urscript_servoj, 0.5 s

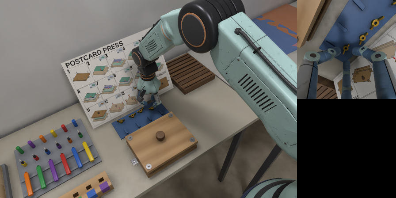R joints -11 57 77 -1 43 -3, 588 115 837, 0 0 -100, 97 25 0, 29, tips 0 -23 146, 19 11 146, -19 11 147. Torso joints 319. Base. Camera 0 334 1559, 63 -22 -75, -42 -90 -8
servoj([-0.1902, 0.9866, 1.3386, -0.0215, 0.7475, -0.0470])
rq_move(203)
set_thumb([0.000, -0.023, 0.146])
set_index([0.019, 0.011, 0.146])
set_middle([-0.019, 0.011, 0.147])
set_torso([0.319])
set_base([0.000, 0.000, 0.0000])

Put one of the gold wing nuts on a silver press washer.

servoj([-0.1909, 1.0052, 1.3349, -0.0219, 0.7320, -0.0466])
rq_move(201)
set_index([0.020, 0.012, 0.147])
set_middle([-0.020, 0.012, 0.147])
